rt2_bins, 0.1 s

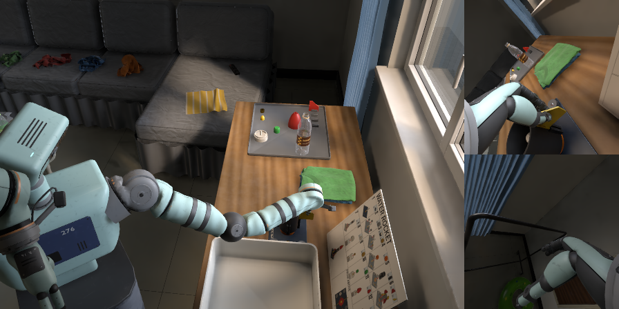R 405 -10 644, 0 0 -100, 100 0 0, 81, tips 13 -10 103, 18 89 104, 3 90 105. L 130 813 127, 0 0 -100, 80 -60 0, 0, tips 12 -33 105, 16 -44 105, 3 -45 105. Base. Camera 863 65 1242, -67 39 -63, 52 85 -2

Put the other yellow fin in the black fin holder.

0 128 128 128 128 128 128 0 128 128 128 128 128 128 128 128 128 128 127 127 128 128 128 255 128 128 128 128 128 128 128 128 128 128 128 128
